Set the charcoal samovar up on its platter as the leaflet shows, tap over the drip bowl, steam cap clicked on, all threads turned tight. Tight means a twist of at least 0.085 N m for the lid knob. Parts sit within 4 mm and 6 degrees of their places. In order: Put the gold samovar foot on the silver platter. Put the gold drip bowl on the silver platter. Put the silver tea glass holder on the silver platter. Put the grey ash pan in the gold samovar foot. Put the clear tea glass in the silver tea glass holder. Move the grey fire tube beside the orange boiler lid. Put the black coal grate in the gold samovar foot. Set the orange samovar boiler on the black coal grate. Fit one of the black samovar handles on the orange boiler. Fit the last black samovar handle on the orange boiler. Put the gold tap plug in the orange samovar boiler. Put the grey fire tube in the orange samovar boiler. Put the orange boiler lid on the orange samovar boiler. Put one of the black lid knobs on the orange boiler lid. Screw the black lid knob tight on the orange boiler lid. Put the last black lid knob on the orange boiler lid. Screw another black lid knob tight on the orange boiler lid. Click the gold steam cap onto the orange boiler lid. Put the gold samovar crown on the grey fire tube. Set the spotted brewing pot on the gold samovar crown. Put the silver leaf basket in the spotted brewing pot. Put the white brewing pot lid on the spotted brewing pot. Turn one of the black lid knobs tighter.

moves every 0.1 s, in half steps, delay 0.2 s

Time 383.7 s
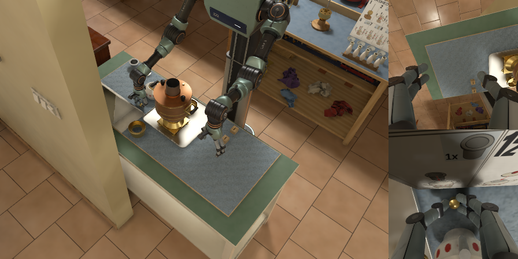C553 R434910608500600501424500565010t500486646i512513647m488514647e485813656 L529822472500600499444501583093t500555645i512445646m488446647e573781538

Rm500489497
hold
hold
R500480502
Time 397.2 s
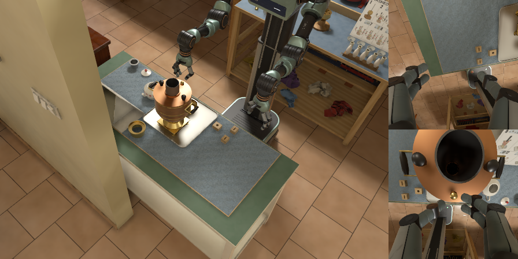C553 R496827587491600498414493551033t500474645i512525647m488525647e544787654 L585822510500600499444501583093t500555645i512445646m488446647e628781576

R494464485495476511500
R494464485495476511500t500494500i500506500m500506500
R494464485493476511500
R494462485493476511500t500494500i500506500m500506500
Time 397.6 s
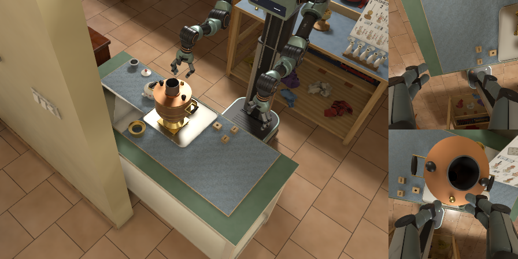C553 R495820583485599493408488537045t500469645i512531647m488531647e545786653 L584822510500600499444501583093t500555645i512445646m488446647e628781576

R496462484493476511500i500504500
R494462483493476511500t500494500i500506500m500506500
R494464483493476511500
R494464485493476509500t500494500i500506500m500506500
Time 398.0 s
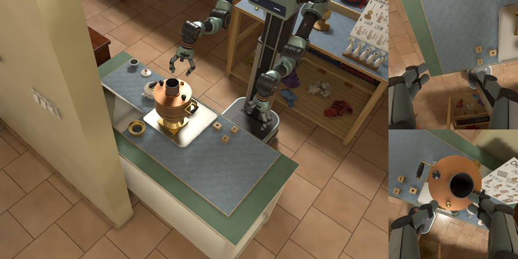C553 R493811578478596484403481518059t500462645i512537647m488537647e545784651 L585822510500600499444501583093t500555645i512445646m488446647e628781576

R494464485491476509500
R494466487491478509500t500493500i500507500m500507500
R495472491493482507500t500486500i500514500m500514500
R497478494494488505500t500480500i500521500m500521500
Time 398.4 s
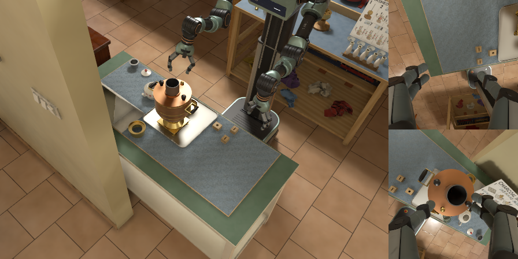C553 R492804574475593474403475502071t500455645i512543647m488543647e545782651 L584822510500600499444501583093t500555645i512445646m488446647e628781576

R498488498498494502500i500519500m500519500
Rt500489500
Rt500493500
hold
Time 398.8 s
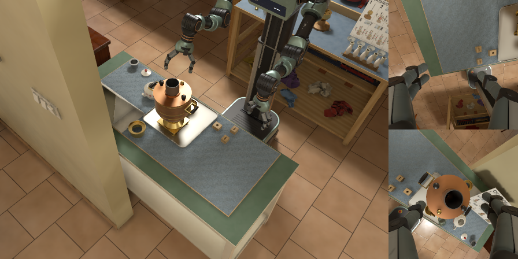C553 R491801572475592471404473496113t500435645i512565647m488565647e545782650 L584822510500600499444501583093t500555645i512445646m488446647e628781576

Rt500499500
hold
R501500506
hold
hold
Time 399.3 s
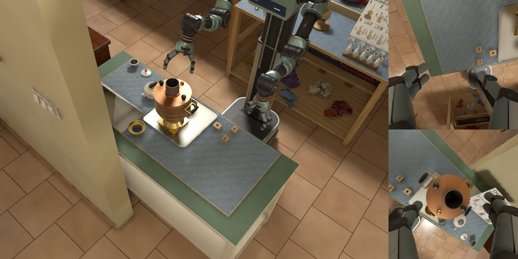C553 R491801572475592471404473497117t500432646i512566647m488566647e545782651 L584822510500600499444501583093t500555645i512445646m488446647e628781576

hold
B502499500
B508495500
B517490500
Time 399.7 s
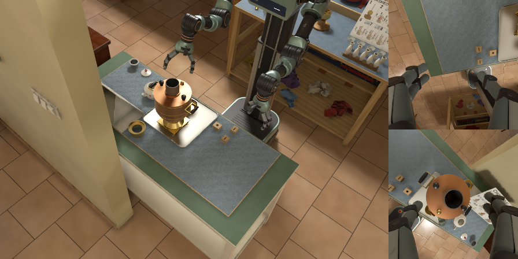C553 R491801573475592471404473497117t500432646i512566647m488566647e544782650 L584822510500600499444501583093t500555645i512445646m488446647e627781576

B526485500
B534481500
B541477500
R498500502 B547473500
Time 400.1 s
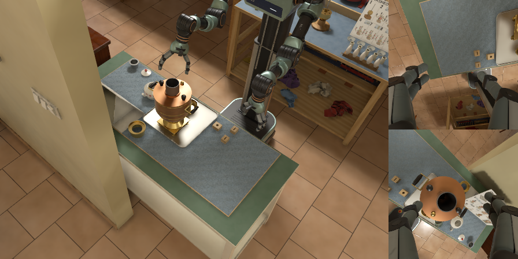C553 R480801569475592471404473497117t500432646i512566647m488566647e533782646 L574821506500600499444501583093t500555645i512445646m488446647e616780572

B550471500
B553470500
B552470500
B551471500
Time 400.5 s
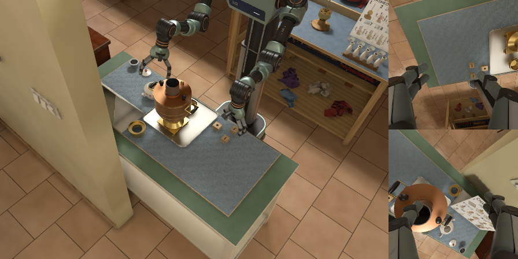C553 R456802560475592471404473497117t500432646i512566647m488566647e510782638 L549822498500600499444501583093t500555645i512445646m488446647e593780563

B550472500
B545474500
B541476500
B533481500
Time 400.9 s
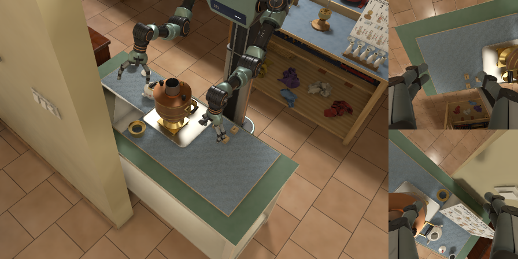C553 R433802552475592471404473497117t500432646i512566647m488566647e486782630 L526822489500600499444501583093t500555645i512445646m488446647e569781555

B526486499
B518490499
B508495500
hold
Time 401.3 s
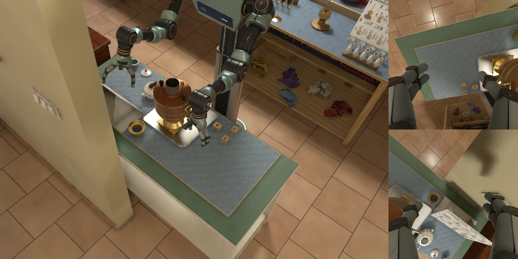C553 R420802547475593471404473497117t500432646i512566647m488566647e475782626 L513822485500600499444501583093t500555645i512445646m488446647e558781551

hold
hold
hold
hold
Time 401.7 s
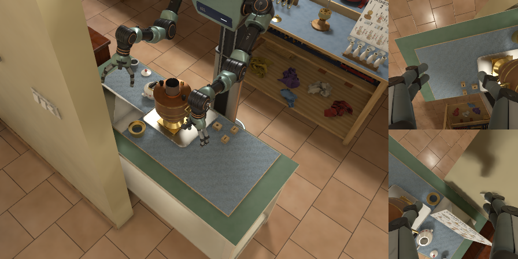C553 R420801548475592471404473497117t500432646i512566647m488566647e473782625 L513821485500600499444501583093t500555645i512445646m488446647e556781550

hold
hold
hold
hold
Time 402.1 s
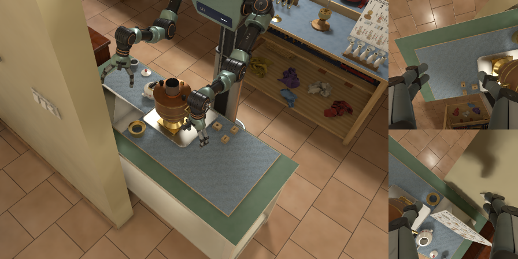C553 R419802547475593471404473497117t500432646i512566647m488566647e473782625 L512822484500600499444501583093t500555645i512445646m488446647e556781550

hold
R500502504 L500502504
R498512502e496508498 L498510502e496504498
R498524502e494520499 L498522504e496518498
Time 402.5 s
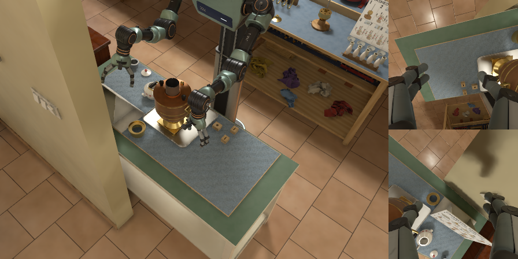C553 R420802547475592471404473497117t500432646i512566647m488566647e473782625 L513822485500600499444501583093t500555645i512445646m488446647e556781550

R500532504e496530498 L500532504e496530498
R500540504e496538500 L502540504e498534498
R502550504e498542502 L502548504e498538498
R500546504e496540500 L502546504e496536498
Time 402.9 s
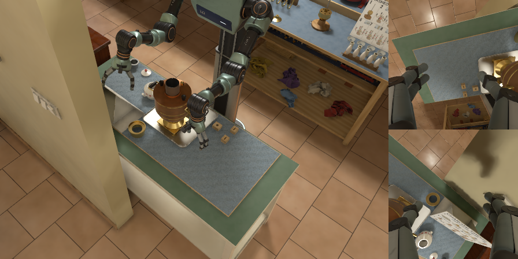C553 R419809547475592471404473497117t500432646i512566647m488566647e473789625 L512829485500600499444501583093t500555645i512445646m488446647e556788551

R500538504e496536498 L500538504e496534498
R500536504e496534498 L500536504e496534498
R500540504e496536498 L500538504e496534498
R500536502e496536498 L500536504e496534498
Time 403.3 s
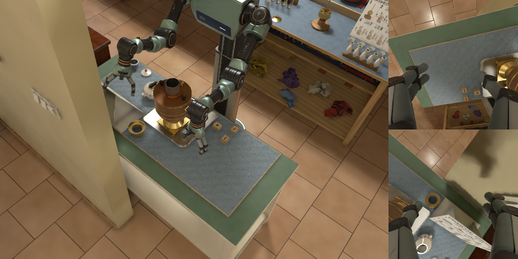C553 R419819547475592471404473497117t500432646i512566647m488566647e473799625 L512839485500600499444501583093t500555645i512445646m488446647e556797551

R500536504e496536498 L500536504e496534496
R502538504e496536498 L502538504e496534498
R502542504e498538500 L502540504e498534498
R500536502e496534498 L500534504e496532498
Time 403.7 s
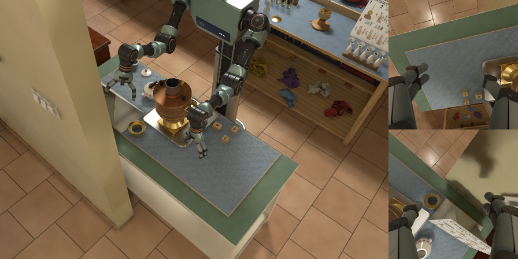C553 R419828547475592471404473497117t500432646i512566647m488566647e473808625 L512848485500600499444501583093t500555645i512445646m488446647e556806551

R500538504e496536498 L500538504e496534498
R500538504e496536498 L500538504e496534498
R500534504e496534498 L502534504e496532498
R500532502e496532498 L500532504e496530496
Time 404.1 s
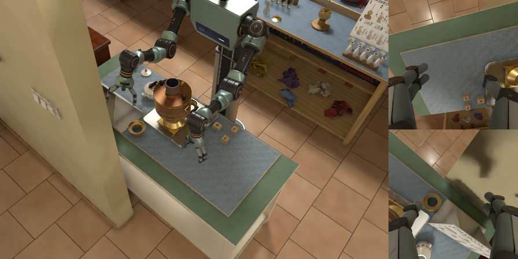C553 R419837547475592471404473497117t500432646i512566647m488566647e473817625 L512857485500600499444501583093t500555645i512445646m488446647e556815551

R500538504e496536498 L500536502e496532498
R500538504e496538498 L500538502e496534498
R500532504e496534496 L502530504e496534496
R500520502e496526496 L502520504e496528496
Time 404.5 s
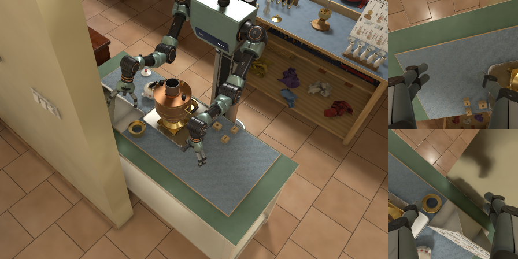C553 R419845547475592471404473497117t500432646i512566647m488566647e473825625 L512866485500600499444501583093t500555645i512445646m488446647e556823551

R502508502 L500508504
R502500504
hold
hold
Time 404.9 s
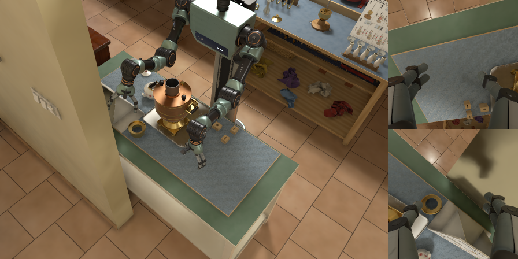C553 R419848547475592471404473497117t500432646i512566647m488566647e473829625 L512868485500600499444501583093t500555645i512445646m488446647e556828550

hold
R506520501508494497500
R516542500515486492500
R525560503521482490500
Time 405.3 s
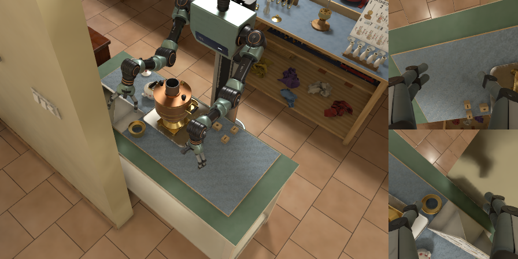C553 R420850547476593473404474494117t500432646i512566647m488566647e473829625 L512869485500600499444501583093t500555645i512445646m488446647e556828550

R527570511525480487500
R532580518525480487500
R531588529522484485500
R530590533520486486500
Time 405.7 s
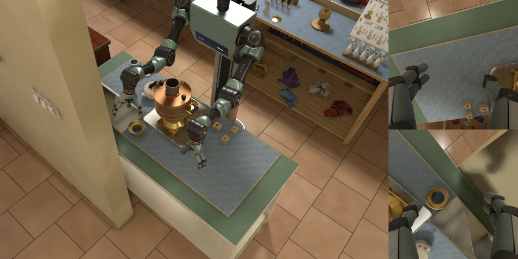C553 R426865549488598487404485477117t500432646i512566647m488566647e472827624 L512869485500600499444501583093t500555645i512445646m488446647e556828550

R524578533515490486500
R518564532509494489500
R509546527505496491500
R506522515
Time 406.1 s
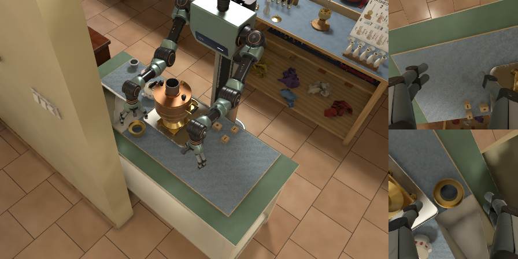C553 R431883556498600499405498468117t500432646i512566647m488566647e472830626 L512869485500600499444501583093t500555645i512445646m488446647e556828550

R503506508
hold
hold
hold
hold
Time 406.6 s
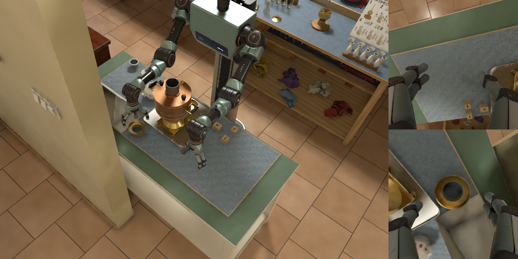C553 R432887557500600500405500467117t500432646i512566647m488566647e472832627 L512869485500600499444501583093t500555645i512445646m488446647e556828550

hold
R500496502
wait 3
R501526506
R503554508500498500500
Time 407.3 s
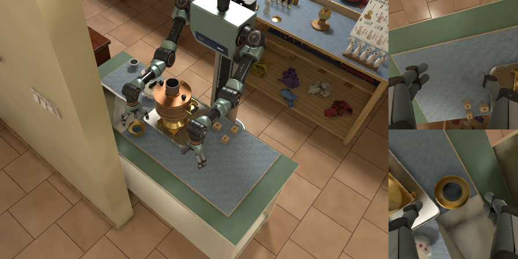C553 R432886557500600500405500467117t500432646i512566647m488566647e472831627 L512869485500600499444501583093t500555645i512445646m488446647e556828550

R503560508
R501552506
R500540504
R502526504
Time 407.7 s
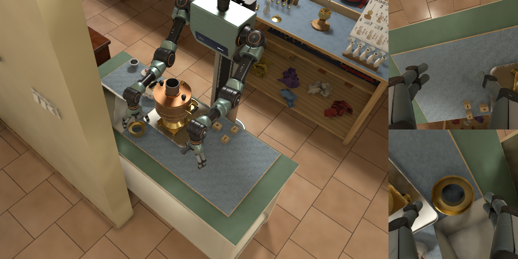C553 R432896558500600500406500467117t500432646i512566647m488566647e471832627 L512869485500600499444501583093t500555645i512445646m488446647e556828550

R502512504
hold
hold
Rt500505500i500497500m500497500
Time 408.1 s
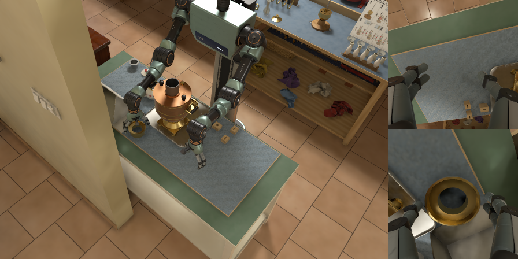C553 R432903558500600500406500467117t500432646i512566647m488566647e470830627 L512869485500600499444501583093t500555645i512445646m488446647e556828550

Rt500513500i500489500m500489500
hold
Rt500508499i500490499m500490499
Rt500493500i500490500m500490500
Rt500501502i500496501m500496501
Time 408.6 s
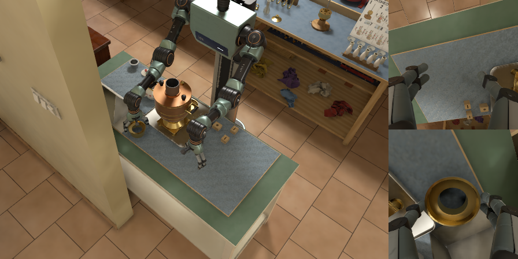C553 R432903558500600500406500467097t500443646i512557647m488557647e470830627 L512869485500600499444501583093t500555645i512445646m488446647e556828550

Rt500514502i500493501m500493501
Rt500526501i500491501m500490501
Rt500523501i500489501m500489501
Rt500525499i500482499m500482499
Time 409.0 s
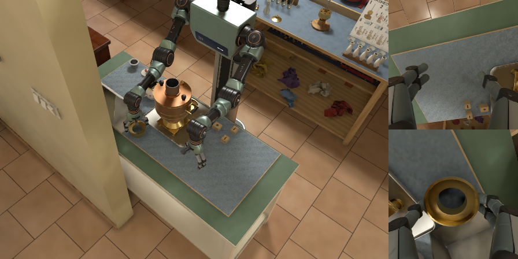C553 R432903558500600500406500467094t500442646i512553647m488553647e470830627 L512869485500600499444501583093t500555645i512445646m488446647e556828550

Ri500481499m500480499
hold
Rm500481500
R503494506
R502480504
R500462502
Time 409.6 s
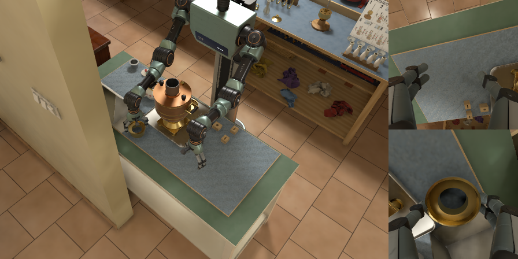C553 R432903558500600500406500467093t500443646i512553647m488553647e470831627 L512869485500600499444501583093t500555645i512445646m488446647e556828550

R500444500
R502428498
R499412494
R499406492
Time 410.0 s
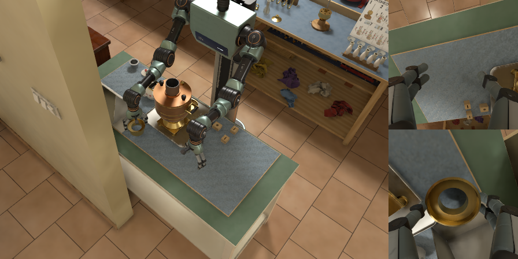C553 R432894557500600500406500467093t500443646i512553647m488553647e471831627 L512869485500600499444501583093t500555645i512445646m488446647e556828550

R499398492
R499402492
R499406492
R499412494
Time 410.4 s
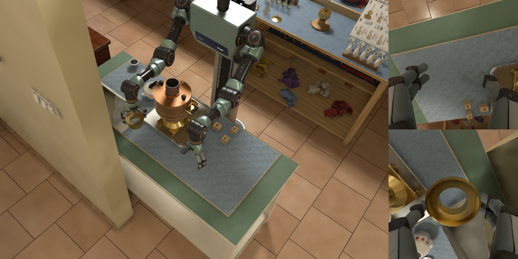C553 R431876555500600500406500467093t500443646i512553647m488553647e471827625 L512869485500600499444501583093t500555645i512445646m488446647e556828550

R500426496
R500446498
R500470502
R500490504500502500500
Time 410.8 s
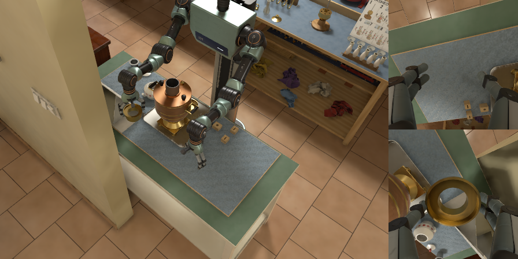C553 R431857553500600500406500467093t500443646i512553647m488553647e468817621 L512869485500600499444501583093t500555645i512445646m488446647e556828550

R500496504
hold
L502496504
R502490504 L502490504
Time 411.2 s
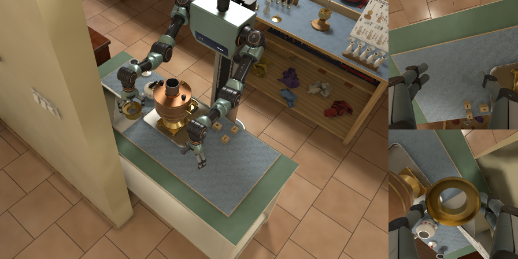C553 R431855553500600500405500467093t500443646i512553647m488553647e468816621 L512869485500600499444501583093t500555645i512445646m488446647e556828550

R502480504e496474498 L502480504e496476498
R502468504e496460498 L500468502e496462498
R501458506e496452498 L500460504e496454498
R501452506e496450498 L503452506e496452498
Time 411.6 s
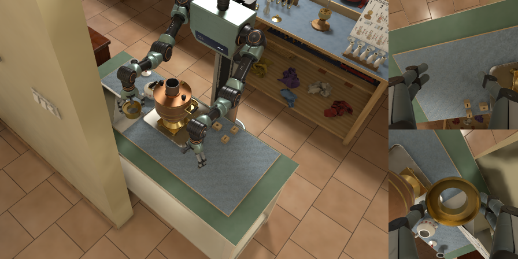C553 R431851552500600500405500467093t500443646i512553647m488553647e468813621 L512865484500600499444501583093t500555645i512445646m488446647e556824550

R500442504e496442496 L502442504e496446496
R502444504e496444496 L500446504e496446496
R502452504e496448498 L500454504e496450498
R502456504e496450498 L500456504e496450498
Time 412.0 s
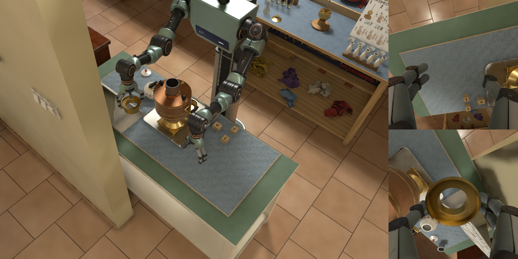C553 R431840552500600500405500467093t500443646i512553647m488553647e468803620 L512854485500600499444501583093t500555645i512445646m488446647e556814550

R501458506e496452498 L502456504e496452498
R501454506e496450498 L502454504e496450498
R501452506e496448498 L502454504e496450498
R502454504e496448498 L500456504e496450498
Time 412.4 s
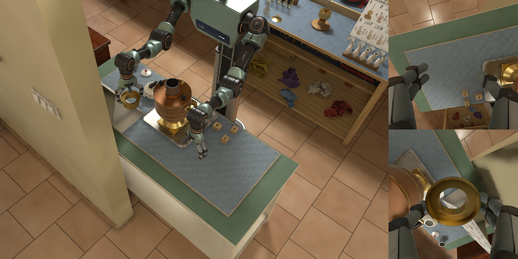C553 R431831552500600500405500467093t500443646i512553647m488553647e468793620 L512845485500600499444501583093t500555645i512445646m488446647e556805550

R502456504e496450498 L500456504e496452498
R502456504e496450498 L500456504e496452498
R501454506e496448498 L502454504e496450498
R501452506e496448498 L502454504e496450498
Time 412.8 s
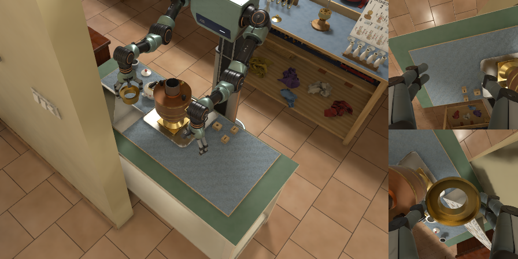C553 R431822552500600500405500467093t500443646i512553647m488553647e468784620 L512835485500600499444501583093t500555645i512445646m488446647e556796550

R501454506e496448498 L502454504e496450498
R502454504e496448498 L500454504e496450498
R502458504e496450498 L500458504e496452498
R502468504e498456500 L501468506e498456500
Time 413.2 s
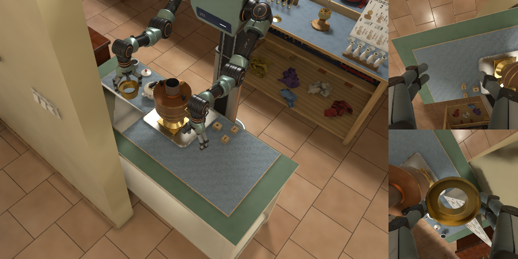C553 R431813552500600500405500467093t500443646i512553647m488553647e468777620 L512827485500600499444501583093t500555645i512445646m488446647e556788550

R501480506e498468500 L503480506e498468500
L502492504
hold
hold
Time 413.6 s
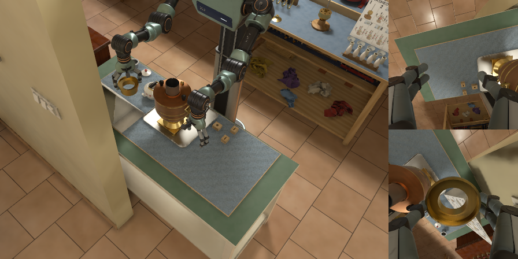C553 R431808553500600500405500467093t500443646i512553647m488553647e468770621 L513822485500600499444501583093t500555645i512445646m488446647e556781551

hold
hold
B499501500
B492504500
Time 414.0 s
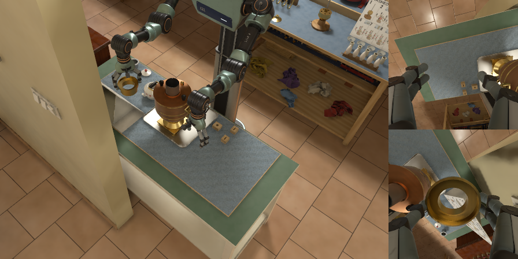C553 R431808552500600500405500467093t500443646i512553647m488553647e468770621 L512822484500600499444501583093t500555645i512445646m488446647e556781550

B480509500
B468516500
B459521500
B451524500
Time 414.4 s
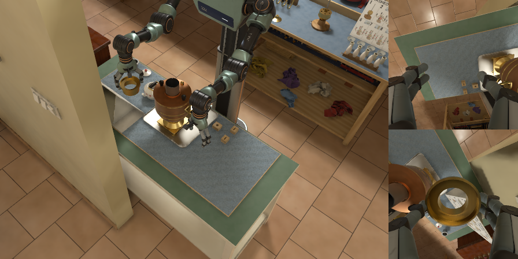C553 R437809555501600500405501467093t500443646i512553647m488553647e477770624 L518822487501600499444501583093t500555645i512445646m488446647e564781554

R513492505 B445527500
B444528500
B448526499
B451524500
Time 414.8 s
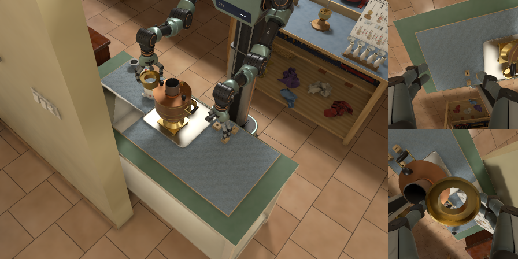C553 R460808565500600500405500467093t500443646i512553647m488553647e494770632 L541821497500600499444501583093t500555645i512445646m488446647e582781561

B459520500
B468516500
B480510500
B491505500
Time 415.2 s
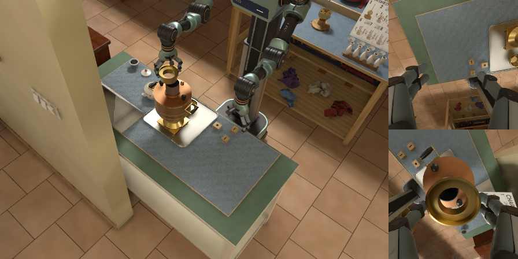C553 R482807574500600500405500467093t500443646i512553647m488553647e519769642 L564821506500600499444501583093t500555645i512445646m488446647e606780572

hold
hold
hold
hold
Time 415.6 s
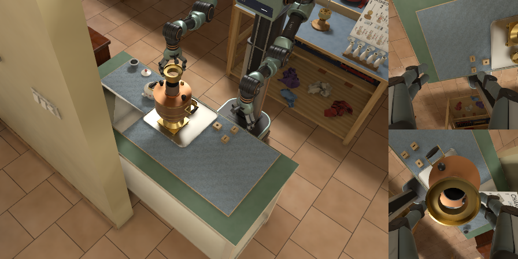C553 R483808575500600500405500468093t500443646i512553647m488553647e521769643 L565822507500600499444501583093t500555645i512445646m488446647e608780573

hold
hold
hold
hold
